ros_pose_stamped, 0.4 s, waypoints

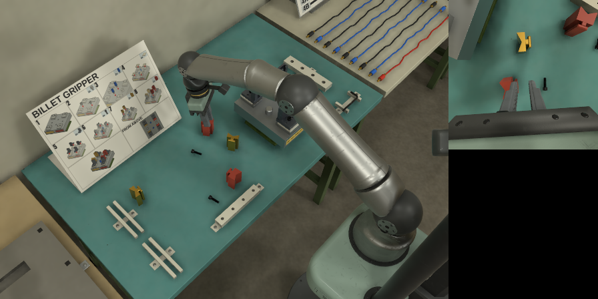R 653 62 106, -22 -5 -97, -50 86 7, 19. Base. Camera -17 663 1251, 40 -40 -82, -71 -71 0
pose: {position: {x: 0.6534, y: 0.0617, z: 0.1064}, orientation: {x: 0.262, y: -0.959, z: -0.007, w: 0.113}}
gripper: {position: 0.0193}
base: {forward: 0.0000, left: 0.0000, turn_left: 0.000}

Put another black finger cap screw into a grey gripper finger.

pose: {position: {x: 0.6567, y: 0.1362, z: 0.0534}, orientation: {x: 0.240, y: -0.955, z: -0.039, w: 0.169}}
base: {forward: 0.0000, left: -0.0001, turn_left: 0.000}
